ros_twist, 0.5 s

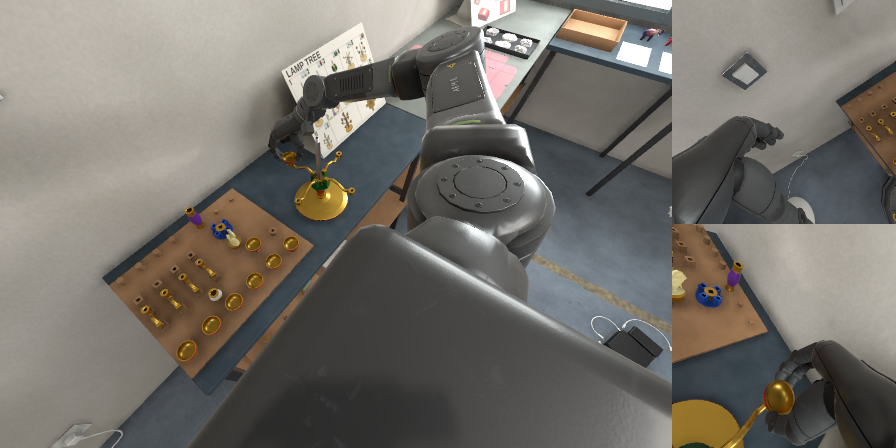R 491 -472 136, 0 1 -100, 89 46 0, 35, tips 15 21 124, 24 71 126, 6 71 126, -10 43 56, -22 42 51. L 445 241 541, -26 0 -97, -97 0 26, 96, tips 15 12 123, 21 -106 124, 4 -106 125, -13 -107 122, -28 -104 102. Base. Head -55 57. Camera 33 -59 700, 31 -44 -84, -82 -58 0

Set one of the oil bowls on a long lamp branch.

right_twist: {linear: {x: -0.001, y: 0.001, z: 0.000}, angular: {x: 0.00, y: 0.00, z: 0.00}}
right_gripper: {position: 0.047}
right_thumb: {thumb_x: -0.001, thumb_y: -0.025, thumb_z: 0.002}
right_index: {index_x: 0.000, index_y: 0.022, index_z: 0.002}
right_middle: {middle_x: 0.000, middle_y: 0.020, middle_z: 0.002}
right_ring: {ring_x: 0.001, ring_y: -0.001, ring_z: 0.003}
right_little: {little_x: -0.001, little_y: -0.002, little_z: 0.002}
left_twist: {linear: {x: 0.000, y: 0.000, z: 0.000}, angular: {x: 0.00, y: 0.00, z: 0.00}}
left_gripper: {position: 0.096}
left_thumb: {thumb_x: 0.000, thumb_y: 0.000, thumb_z: 0.000}
left_index: {index_x: 0.000, index_y: 0.000, index_z: 0.000}
left_middle: {middle_x: 0.000, middle_y: 0.000, middle_z: 0.000}
left_ring: {ring_x: 0.000, ring_y: 0.000, ring_z: 0.000}
left_little: {little_x: 0.000, little_y: 0.000, little_z: 0.000}
cmd_vel: {linear: {x: 0.000, y: 0.000}, angular: {z: 0.000}}
head: {pan: 0.00, tilt: 0.00}
